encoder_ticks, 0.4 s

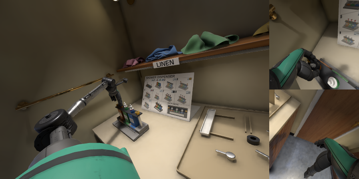R joints 37 54 -10 144 47 -101 46, 448 -217 94, 0 0 -100, 100 1 0, 96, tips 15 -12 123, 21 106 124, 4 106 125, -13 107 122, -28 104 102. L joints 94 113 -68 77 69 -74 43, 290 806 160, 0 -2 -100, -22 -97 2, 26, tips 16 -26 124, 24 -67 125, 6 -68 125, -10 -41 57, -22 -41 52. Torso joints 122. Base. Head 67 9. Camera 176 86 438, 32 91 -27, 88 -39 -27
2471,2665,1938,3684,2585,894,2576,96,15,-12,123,21,106,124,4,106,125,-13,107,122,-28,104,102,3120,3339,1274,2919,2833,1210,2534,26,16,-26,124,24,-67,125,6,-68,125,-10,-41,57,-22,-41,52,122,0,0,2048,2810,2156

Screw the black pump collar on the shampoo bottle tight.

2466,2666,1938,3683,2583,898,2575,96,15,-12,123,21,106,124,4,106,125,-13,107,122,-28,104,102,3256,3312,1233,2744,3131,1239,1818,11,15,-39,120,23,-60,123,6,-59,122,-10,-43,56,-22,-42,51,123,0,0,2048,2809,2156
